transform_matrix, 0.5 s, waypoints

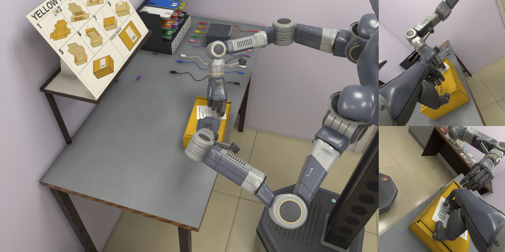R 507 74 65, -2 4 -100, -46 89 5, 26, tips 17 19 107, 16 75 107, 6 44 75, -10 41 66, -22 39 59. L 468 236 97, 8 -38 -92, -19 90 -38, 31, tips 16 -26 124, 21 -75 125, 4 -70 125, -12 -73 121, -28 -75 109. Base. Camera 184 1000 1005, 31 -62 -73, -90 -43 -2
right matrix: -0.888 -0.460 -0.022 0.507 -0.460 0.887 0.043 0.074 0.000 0.049 -0.999 0.065; gripper: 0.026; thumb: 0.017 0.019 0.107; index: 0.016 0.075 0.107; middle: 0.006 0.044 0.075; ring: -0.010 0.041 0.066; little: -0.022 0.039 0.059
left matrix: -0.979 -0.185 0.083 0.468 -0.203 0.905 -0.375 0.236 -0.005 -0.384 -0.923 0.097; gripper: 0.031; thumb: 0.016 -0.026 0.124; index: 0.021 -0.075 0.125; middle: 0.004 -0.070 0.125; ring: -0.012 -0.073 0.121; little: -0.028 -0.075 0.109
base: 0.000 0.000 0.000

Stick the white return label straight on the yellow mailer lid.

right matrix: -0.889 -0.456 -0.026 0.507 -0.457 0.888 0.046 0.072 0.002 0.052 -0.999 0.062; gripper: 0.030; thumb: 0.018 0.014 0.107; ring: -0.010 0.041 0.065; little: -0.021 0.039 0.059
left matrix: -0.979 -0.185 0.086 0.469 -0.204 0.888 -0.413 0.230 0.000 -0.422 -0.907 0.071; gripper: 0.036; thumb: 0.015 -0.021 0.124; index: 0.021 -0.072 0.125; middle: 0.004 -0.072 0.125
